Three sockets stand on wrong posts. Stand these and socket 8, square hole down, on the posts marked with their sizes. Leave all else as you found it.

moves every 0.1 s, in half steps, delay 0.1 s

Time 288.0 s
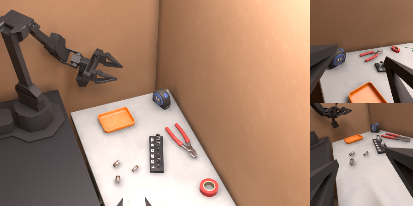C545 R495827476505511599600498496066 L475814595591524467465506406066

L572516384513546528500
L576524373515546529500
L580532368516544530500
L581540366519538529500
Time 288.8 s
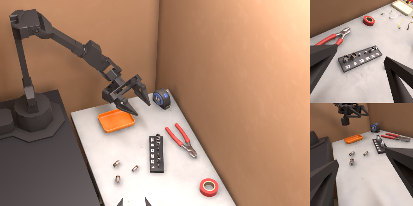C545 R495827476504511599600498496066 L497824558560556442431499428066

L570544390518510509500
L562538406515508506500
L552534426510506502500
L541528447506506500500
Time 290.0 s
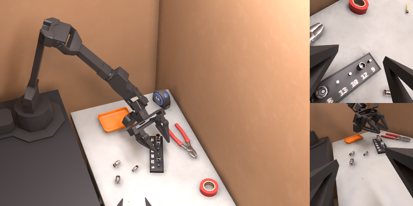C545 R495827476505511599600498496066 L512839534548568445424501435048

L503522486508510495500
L499538480513516494500
L497548480513516494500
L498548484
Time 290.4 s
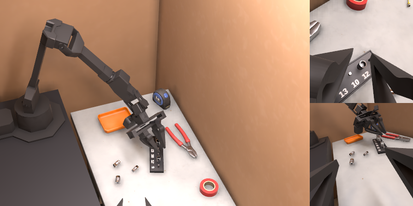C545 R495827476505511599600498496066 L511843533546570445421505439025

L500540489503506497500
L500530494
L500520496
hold
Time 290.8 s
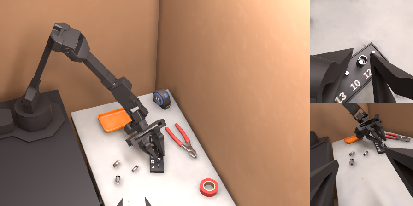C545 R496827476505511599600498496066 L510850531544571446418508444025

L499504497
L499500497500500500475
hold
L501498498500500500500
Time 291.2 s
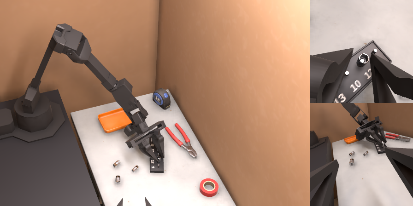C545 R496827476505511599600498496066 L510852531544571446418508444020

hold
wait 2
L509462499500500494500
L516430498501500487500
L520410499499500485500
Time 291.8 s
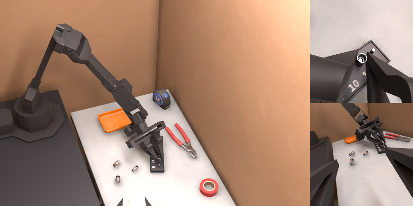C545 R496827476505511599600498496066 L510852531544571446418507443012

L519404494
L506438483500500489500
L496476471500500494500
L500496466
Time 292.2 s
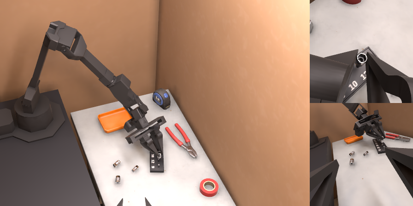C545 R496827476505511599600498496066 L510845531545571446418509443012

L506502472500500496500
L509504482
hold
hold
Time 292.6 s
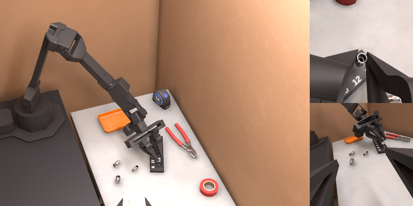C545 R496827476505511599600498496066 L510846527546571446418510443012

hold
L510492491
L509496488
L509498486
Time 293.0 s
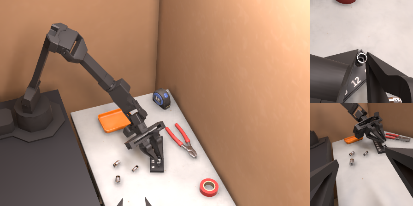C545 R496827476505511599600498496066 L510847526546571446418510443012

L509498486
L511498489
L509498493
hold
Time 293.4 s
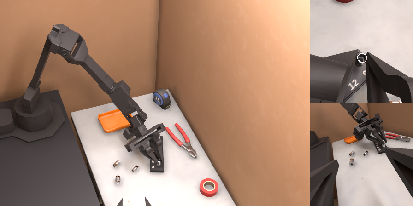C545 R496827476505511599600498496066 L510848525546571446418510443012

hold
hold
L505504498
L502514501
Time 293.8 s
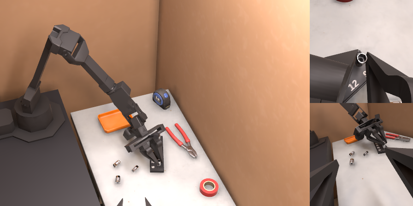C545 R496827476505511599600498496066 L510849525546571446418510443012

L499518502
L497516501
L498510499
hold
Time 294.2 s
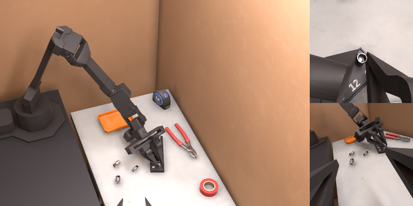C545 R496827476505511599600498496066 L510851525547570446418511443012

hold
hold
L497504501499500502510
L497504501499500502506
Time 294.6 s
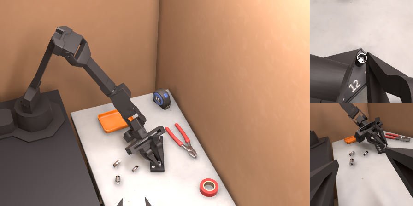C545 R496827476505511599600498496066 L510851525547570446419511443012

hold
L500498500500500500500
L504478500500500496500
L513442501500500489500
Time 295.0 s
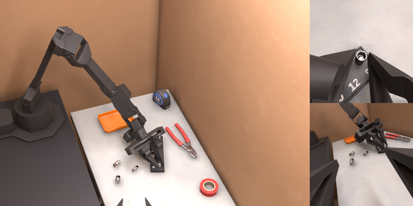C545 R496827476505511599600498496066 L510852525546571446418511443018

L518412509499502487500
L520390525497504486500
L517402556497510490500
L510438592500518496500
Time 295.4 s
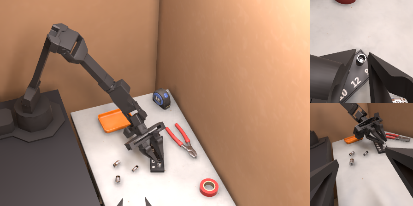C545 R496827476505511599600498496066 L510846527546570446418511444018

L504474617499524502511
L502496625500524504500
L499504615500522506500
L498512600501518509500
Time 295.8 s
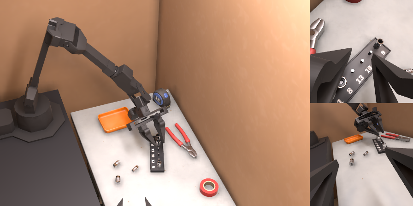C545 R496827476505511599600498496066 L510844543538571441412509454029

L500506579500516506500
L501500560
L504496540500508500500
hold
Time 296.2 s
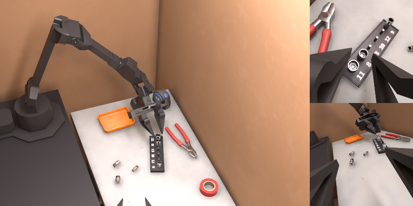C545 R496827476505511599600498496066 L508846555530573438408505461029

L506492511
hold
hold
L511500504
L513510505500498496500
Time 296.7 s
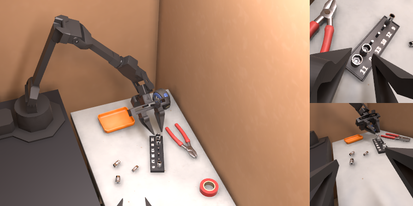C545 R496827476505511599600498496066 L508846557528573438407504463029

L515520506
L517526506501498496500
L513524505
L514518503
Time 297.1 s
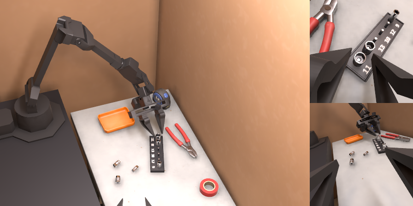C545 R496827476505511599600498496066 L509850557529573438407505463029

L512508502
hold
hold
L512494502500500496471
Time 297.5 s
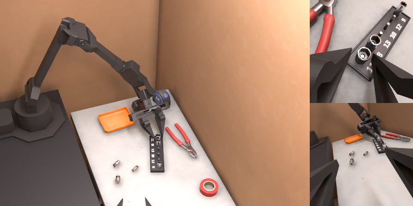C545 R496827476505511599600498496066 L509853558528574439407505463029

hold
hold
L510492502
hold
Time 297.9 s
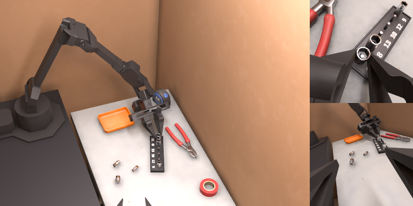C545 R496827476505511599600498496066 L509853558529573438407505463016

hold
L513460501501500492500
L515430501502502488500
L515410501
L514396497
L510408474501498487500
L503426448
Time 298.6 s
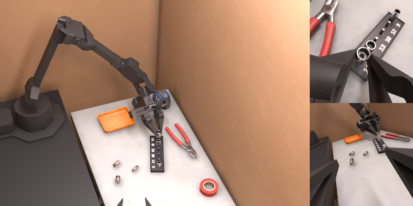C545 R496827476505511599600498496066 L509848558529574439407505463016

L497446418
L494466399
L495484395500500494500
L496498404499500497500
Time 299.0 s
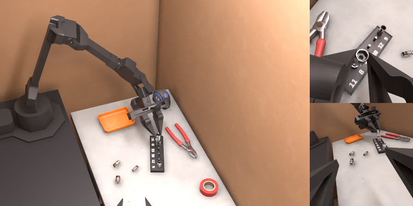C545 R496827476505511599600498496066 L508843548530573439408507462016

L504508429
L512520451
L515528472
L516522485
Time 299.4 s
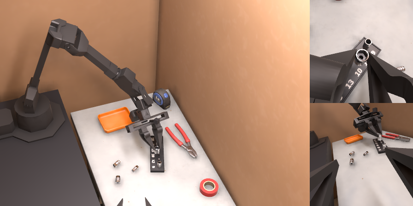C545 R496827476505511599600498496066 L507845536530573439407507463016

L516508491
hold
hold
hold
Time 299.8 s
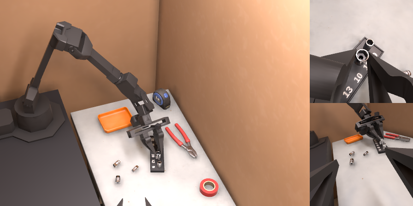C545 R496827476505511599600498496066 L509848534530573439408507462016

L506472500498500493500
L504454501497500490500
L501456503497500492500
L502464501496500494500
L505480498495500496500
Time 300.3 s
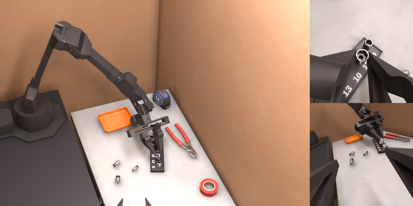C545 R496827476505511599600498496066 L508847534530573438408507462016

L509490493497500497500
L509494493
hold
hold
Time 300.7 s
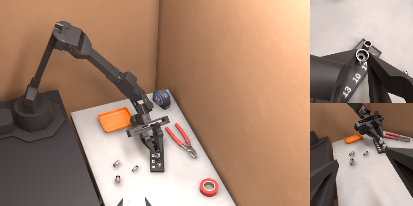C545 R496827476505511599600498496066 L508847534530572437407506462016

hold
L512492496
L514494492
L516496491
L516498491
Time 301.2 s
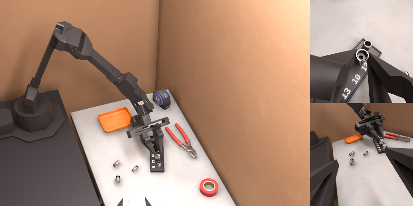C545 R496827476505511599600498496066 L508848533530572437407506463016

L515498493
L512500496
L510500497
hold
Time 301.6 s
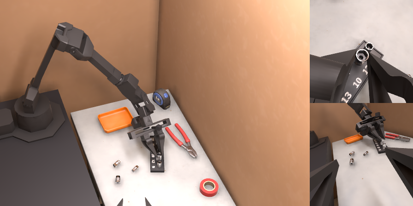C545 R496827476505511599600498496066 L509848532530572437408506462016

hold
hold
L503502499
L498512499
L496518499
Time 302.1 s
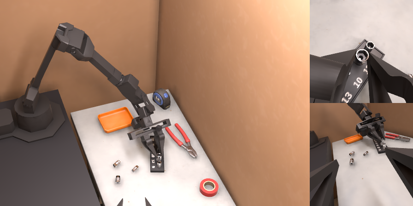C545 R496827476505511599600498496066 L509849532530572437407506463016

L496518499500500500500
hold
hold
hold
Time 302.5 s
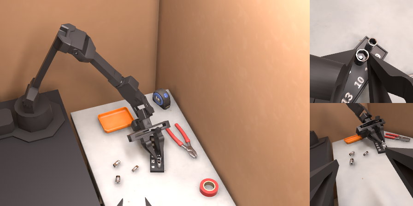C545 R496827476505511599600498496066 L509852533531571437408507463016

L499504497500500500510
L499504497500500500506
hold
hold
L504478500500500496500
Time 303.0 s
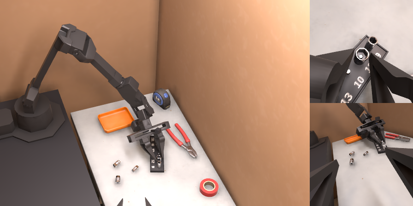C545 R496827476505511599600498496066 L509852532531572437407507463022

L511442500499500491500
L516414508498500489500
L521392523499502487500
L520410548500504489500
L513458573501504496500
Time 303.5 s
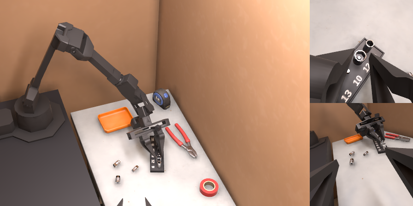C545 R496827476505511599600498496066 L509848533530572437407506463022

L508492585503506503506
L507500582503506503500
L509504567
L508502552500504500500
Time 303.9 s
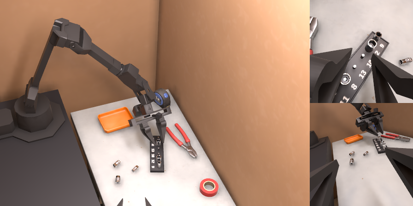C545 R496827476505511599600498496066 L509845545527573437406506466028

L508498535
L507496520501502498500
hold
hold
